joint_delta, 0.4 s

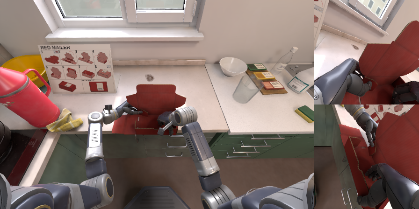R joints -17 11 -2 96 8 -78 -19, 445 -47 822, -8 -10 -99, 78 61 -13, 63, tips 17 6 124, 20 85 125, 4 85 125, -12 81 121, -27 83 110. L joints -3 17 22 66 68 -67 -18, 547 93 851, 0 -91 -41, -100 2 -4, 13, tips 15 -35 123, 20 -61 125, 4 -63 125, -12 -60 121, -28 -62 109. Torso joints 613. Base. Head 0 52. Camera 105 0 1467, 62 0 -79, 0 -100 0

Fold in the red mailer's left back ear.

R499506498481491490500499t498502500i500502501m500500500l500500500 L498491501508507500500495t500498499i500500499m500500500r499498500l500498500 B500500500
